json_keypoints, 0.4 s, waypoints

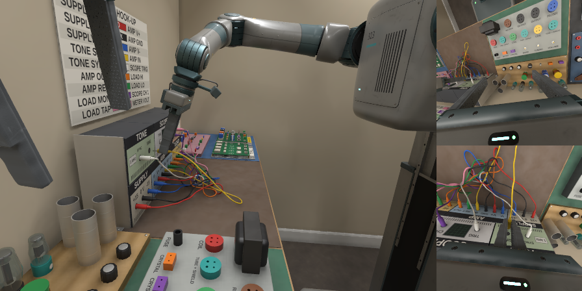R 656 -12 170, 31 0 -95, 1 100 0, 11. L 616 385 314, 3 -33 -94, 9 94 -33, 128. Base. Camera 463 610 367, 6 -96 -28, -100 -8 3
{"right": {"points": [619.3, -12.4, 284.5, 656.0, -27.6, 170.3, 656.2, 2.9, 170.4]}, "left": {"points": [613.0, 424.3, 427.2, 622.6, 454.3, 289.8, 609.8, 315.0, 338.1]}, "base": [0.0, 0.0, 0.000]}

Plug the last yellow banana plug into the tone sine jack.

{"right": {"points": [638.9, -12.0, 284.2, 674.6, -22.5, 169.7, 674.7, -2.2, 169.7]}, "left": {"points": [613.2, 424.3, 427.1, 622.7, 454.4, 289.7, 609.9, 315.1, 338.0]}, "base": [-0.1, 0.0, 0.000]}
